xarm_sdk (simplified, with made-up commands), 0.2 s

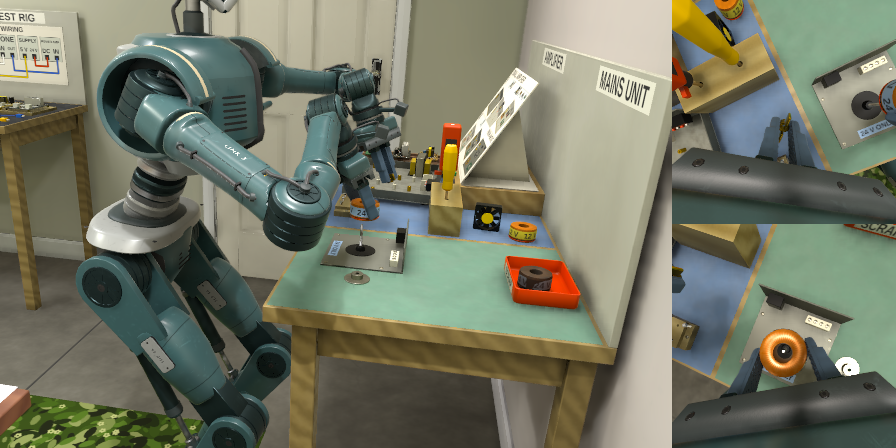R 375 -1 900, 35 24 -90, 57 -82 0, 57. L 406 169 922, 39 -6 -92, -58 -79 -19, 14. Base. Camera 496 -1103 1267, -15 93 -34, 98 17 5
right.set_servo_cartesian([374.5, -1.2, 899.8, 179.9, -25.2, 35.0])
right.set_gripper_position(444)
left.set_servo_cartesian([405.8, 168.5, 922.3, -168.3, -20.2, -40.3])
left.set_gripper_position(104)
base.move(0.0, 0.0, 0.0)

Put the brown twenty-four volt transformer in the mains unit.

right.set_servo_cartesian([370.2, 1.3, 892.8, 180.2, -25.3, 35.4])
right.set_gripper_position(402)
left.set_servo_cartesian([405.5, 167.9, 922.6, -168.3, -20.2, -40.4])
left.set_gripper_position(68)
base.move(-0.1, -0.1, 0.0)
